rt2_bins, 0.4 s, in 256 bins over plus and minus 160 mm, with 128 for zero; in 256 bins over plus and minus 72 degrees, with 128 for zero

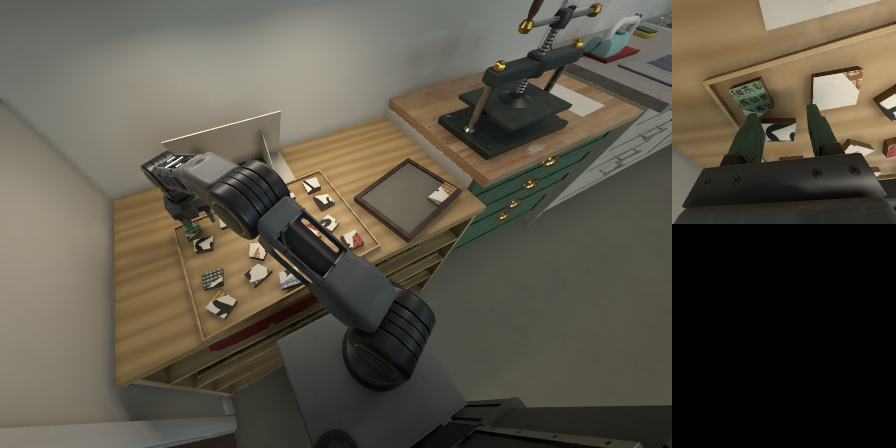R 590 279 65, 0 0 -100, -2 -100 0, 53. Base. Head -27 54. Camera 5 133 666, 52 -27 -81, -46 -89 0

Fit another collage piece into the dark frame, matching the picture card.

0 136 155 118 128 128 141 111 128 128 128 128 128
